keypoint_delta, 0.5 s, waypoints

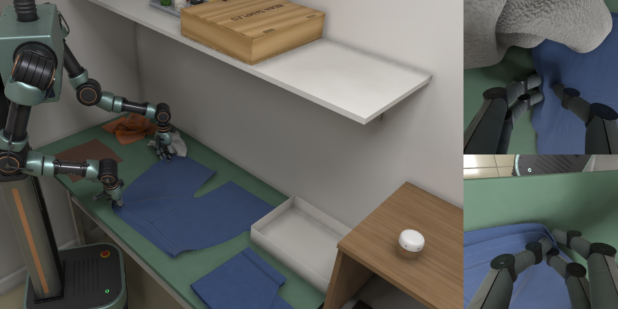R -409 1208 1333, -3 95 31, -70 -24 67, 0, tips 0 5 142, 12 21 145, -12 -4 144. L -266 1225 1686, -2 100 -2, 80 0 -60, 13, tips 0 25 146, 12 -7 147, -12 -4 147. Base. Camera 1243, 2 58 81, 100 -4 0

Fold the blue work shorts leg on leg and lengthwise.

R500500500500500500500500500t500507496i500495499m500494497 L500503500489499507511499491t500469486i500525487m500524486 B500500500
